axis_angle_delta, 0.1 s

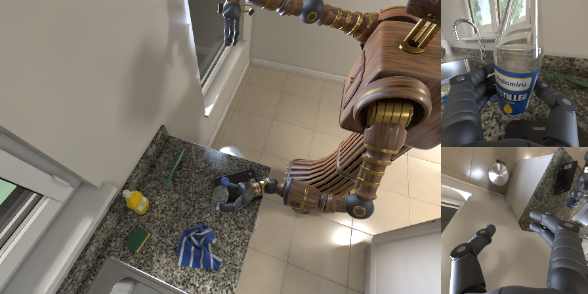R 729 -2 1369, 2 32 -95, -47 84 27, 61, tips 0 -43 145, 23 35 146, 0 35 146, -23 102 130. L 544 612 1042, 81 59 6, 59 -80 -10, 57, tips 0 39 144, 23 -36 147, 0 -36 146, -23 -36 146. Camera 410 861 1971, 21 -46 -86, -93 -36 -4

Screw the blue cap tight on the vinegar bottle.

right position: 0.4 -0.5 -1.1; rotation: 0.27 -0.36 0.89 7.3; gripper: 5.7; thumb: 0.0 0.5 0.0; index: 0.0 -0.1 0.0; middle: 0.0 -0.1 0.0; ring: 0.0 0.0 -0.1
left position: 2.5 -4.8 0.3; rotation: 0.31 0.07 -0.95 9.5; gripper: 4.2; thumb: 0.0 -3.4 -1.0; index: 0.0 2.1 -0.5; middle: 0.0 1.9 -0.4; ring: 0.0 2.0 -0.4
